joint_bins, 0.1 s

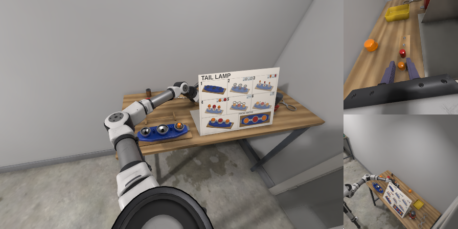R joints -27 82 90 84 73 38 32, 845 -330 36, 20 -79 -57, -97 -24 0, 30. Torso joints 544. Base. Camera 250 -13 538, 69 -11 -71, -16 -99 0

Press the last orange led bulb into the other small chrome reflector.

128 128 128 128 128 128 128 19 128 128 128 128
